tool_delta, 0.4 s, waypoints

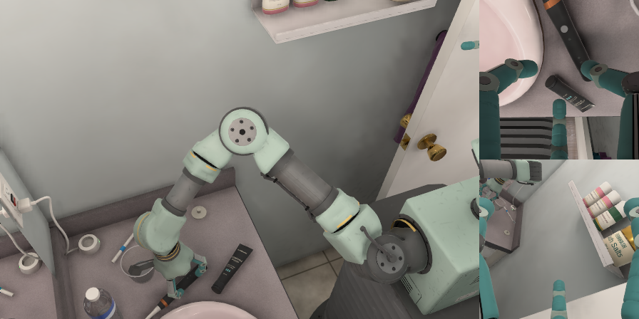R 505 530 749, -100 7 -7, -9 -33 94, 142, tips 0 -82 147, 71 41 147, -71 41 147. L -135 1036 475, 15 99 2, -74 9 67, 56, tips 0 36 147, 31 -17 147, -31 -17 147. Camera 1137, 0 77 64, 100 0 0

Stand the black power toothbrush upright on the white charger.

R500500500 L506522587489498502499i500500500m500500500
